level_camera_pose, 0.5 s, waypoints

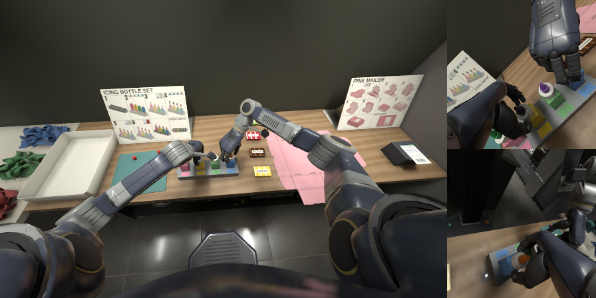R 35 592 372, 1 100 0, -74 1 -68, 41, tips 15 18 125, 24 74 126, 6 75 126, -10 41 65, -21 39 59. L -114 590 360, 1 100 0, -11 0 -99, 41, tips 16 -19 124, 24 -75 125, 6 -75 125, -10 -40 65, -21 -39 60. Base. Camera 710, 0 82 57, 100 0 0
R509648343501600500426501432041t500500500i500500500m500500500r500500500l500500500 L472648340501600500489500401041t500500500i500500500m500500500r500500500l500500500 B500500500

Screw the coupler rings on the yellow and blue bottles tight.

R509648343500600500463500407042r500499501l500500499 L471648340500600500533500406041
